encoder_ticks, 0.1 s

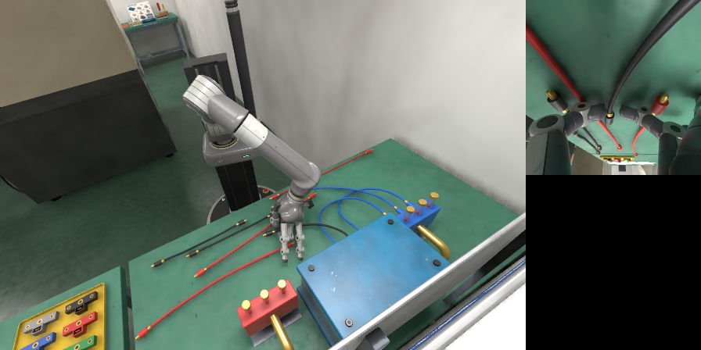R joints 2 45 44 105 -83 82 38, 544 156 10, 9 -44 -89, 98 19 1, 19, tips 0 -23 158, 30 128 154, 0 19 160, -30 125 157. Torso joints 681. Base. Camera 1047 119 811, -72 3 -70, 16 98 -12
2074,2557,2543,3245,1107,2985,2478,19,0,-23,158,30,128,154,0,19,160,-30,125,157,681,0,0,2048

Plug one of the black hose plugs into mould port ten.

2070,2565,2539,3239,1108,2990,2472,11,0,-18,157,30,124,158,0,14,158,-30,123,158,681,0,0,2048
